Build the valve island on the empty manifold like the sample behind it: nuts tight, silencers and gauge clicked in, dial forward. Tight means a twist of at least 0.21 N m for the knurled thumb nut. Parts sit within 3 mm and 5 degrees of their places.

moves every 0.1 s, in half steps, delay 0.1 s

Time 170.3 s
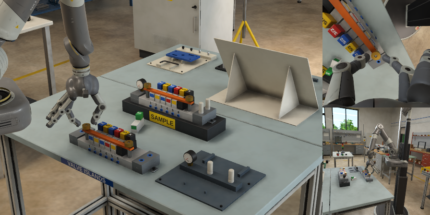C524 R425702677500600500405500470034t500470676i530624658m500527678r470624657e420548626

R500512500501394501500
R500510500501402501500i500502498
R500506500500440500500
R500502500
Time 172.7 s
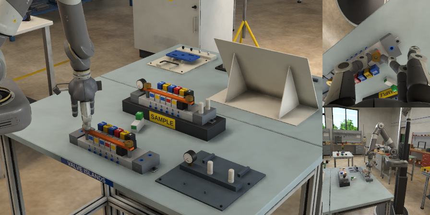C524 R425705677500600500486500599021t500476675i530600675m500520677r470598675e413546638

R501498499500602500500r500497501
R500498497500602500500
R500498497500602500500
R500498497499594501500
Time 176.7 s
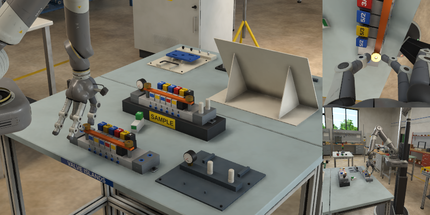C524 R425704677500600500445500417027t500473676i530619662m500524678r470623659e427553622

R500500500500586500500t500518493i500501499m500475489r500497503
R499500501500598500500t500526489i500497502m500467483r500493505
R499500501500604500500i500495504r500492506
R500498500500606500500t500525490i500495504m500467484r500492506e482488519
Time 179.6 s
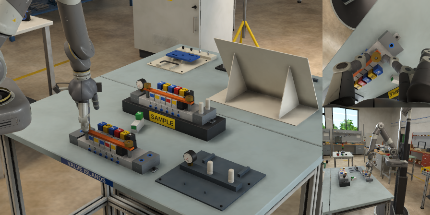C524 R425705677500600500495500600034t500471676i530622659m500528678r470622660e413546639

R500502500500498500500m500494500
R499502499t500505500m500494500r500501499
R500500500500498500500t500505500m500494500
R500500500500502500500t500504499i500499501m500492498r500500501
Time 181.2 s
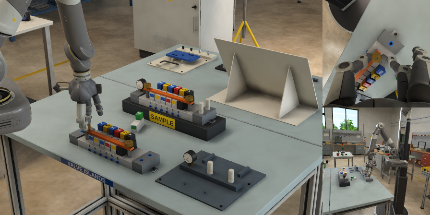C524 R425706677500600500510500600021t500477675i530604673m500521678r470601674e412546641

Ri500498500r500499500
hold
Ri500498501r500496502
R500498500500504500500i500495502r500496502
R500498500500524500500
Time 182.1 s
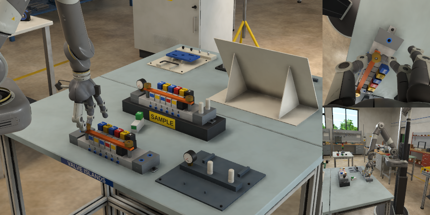C524 R425706677500600500532500595022t500476675i530594676m500521678r470598675e410545643

R501496501500516500500r500498501
hold
hold
Rt500517494m500473489
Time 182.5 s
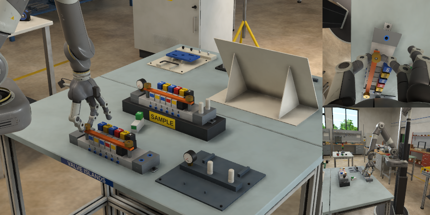C524 R425706677500600500551500586022t500476675i530594676m500521678r470595676e409545644

Rt500502499m500497499r500500499
Rt500499500m500501500
R500498500t500498500m500502500
Rt500497500m500503500
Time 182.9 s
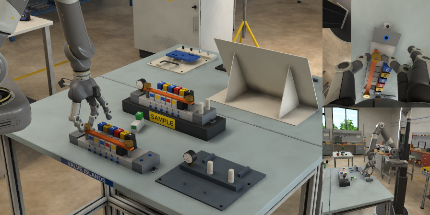C524 R425705677500600500552500585027t500474676i530594676m500523678r470595676e409545643

Rt500496500i500507497m500505500r500508497
Rt500495500i500516491r500514493
Rt500498500i500517491r500521488
Ri500516490r500518488
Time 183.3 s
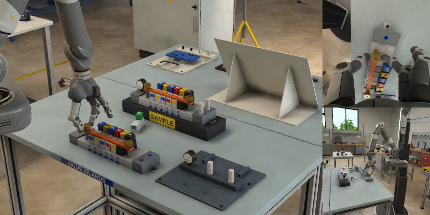C524 R425705677500600500552500585035t500469676i530604672m500528679r470605671e409545643

Ri500514490r500515489
Ri500512491r500509493
R500496500i500509493r500506495
R500488500i500505496
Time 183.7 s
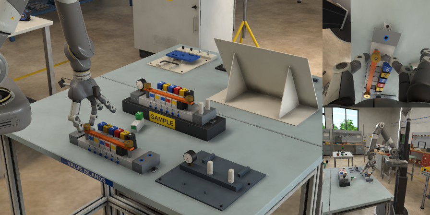C524 R425705677500600500552500585036t500469676i530622660m500529679r470623659e409545643

R500482500
R504474496r500502498
R516466485500498500500
R533464471500496500500
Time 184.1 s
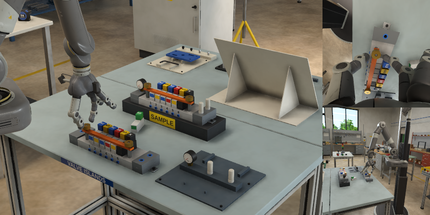C524 R426701677500600500552500585036t500469676i530624657m500529679r470623659e406542640

R552472454500494500500
R568484441500492500500
R576494435499492501500
R579500432499492501500
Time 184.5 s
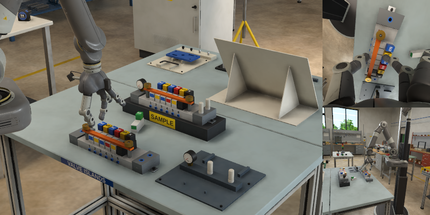C524 R436695668501600500548499588036t500469676i530624657m500529679r470623659e406540630

R579500432500490500500
R576500435499490499500
R571502439499492499500e528514460
R561506448499494499500
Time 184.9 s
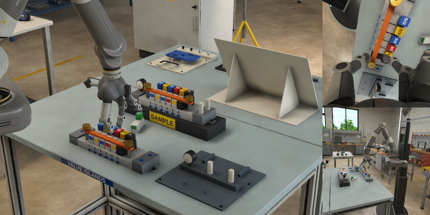C524 R455695651500600500541500591036t500469676i530624657m500529679r470623659e412542620

R545508460499496499500
R529510475499496499500
R516510488
R506510495
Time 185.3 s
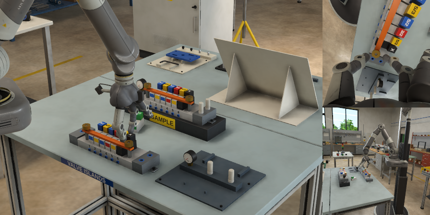C524 R464697644500600500538500592036t500469676i530624657m500529679r470623659e418546614

hold
hold
hold
hold
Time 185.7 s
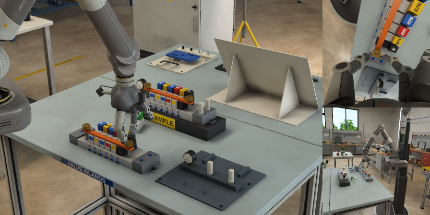C524 R465698643500600499538500592036t500469676i530624657m500529679r470623659e419546615

hold
R501510501501498501500
R500520503
R501524501
R501522501
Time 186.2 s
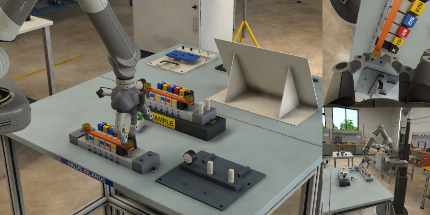C524 R465700644500600500537500593036t500469676i530624657m500529679r470623659e421548615

R500516500
R500510500
R500504500
hold
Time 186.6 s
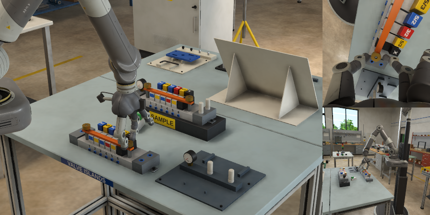C524 R465704644500600500537500593036t500469676i530624657m500529679r470623659e424550616

hold
R500500500500502500500t500506500m500494500r500502498
R500502500500508500500
R500500500500516500500m500494500
R500500500500530500500t500501499m500498499
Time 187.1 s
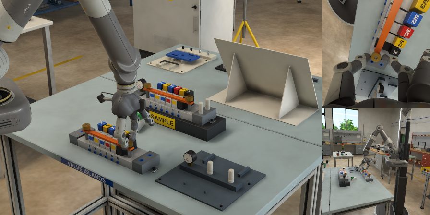C524 R465704644500600500540500592029t500472676i530624657m500525679r470622659e424550616

R500500500500558500500t500509497i500498501m500485495r500501499
R501500501500584500500t500518493i500495504m500472488r500497502
R500500500500596500500t500524490i500492506m500464482r500494505
R500500500499600499500t500523490i500492506m500467483r500492506
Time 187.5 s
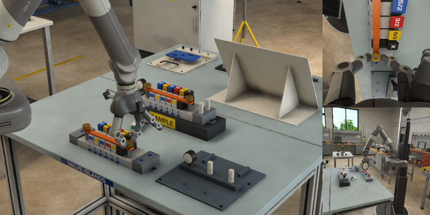C524 R465705644500600500574500567022t500475675i530622659m500521678r470620661e423549620

R499498499499600499500t500524490i500492506m500466483r500494504
R499498499500600500500i500492505r500496503
R499498499500600500500i500492505r500499501
R499498499500600500500i500492505
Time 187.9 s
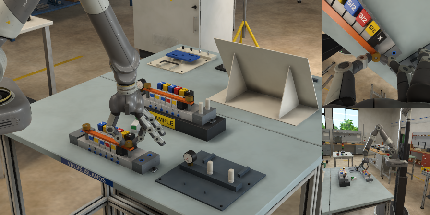C524 R465705644500600500600500498021t500476675i530613666m500520677r470607671e421549628

R499498499500598500500i500492505
R499498499500598500500t500523491i500492505m500465483
R499498499499600499500i500492504r500499500e491500528
R497498500499600499500i500492504
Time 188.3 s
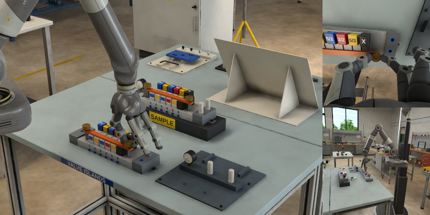C524 R465705643500600500571500430021t500476675i530603672m500520677r470609670e419549635

R497498500500600500500
R499500501500600500500i500496502m500466484r500495503
R499500501500600500500t500522491r500493504
R500498500500594500500
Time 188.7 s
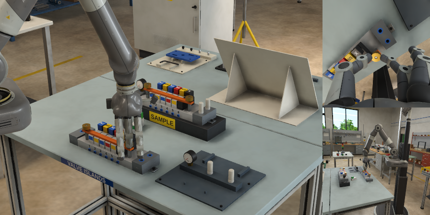C524 R465705643500600500513500401021t500476675i530596676m500520677r470607670e417549641

R500500500500558500500t500521492m500467484
R500500500500496500500t500520492m500468485r500497501
hold
Rr500497501
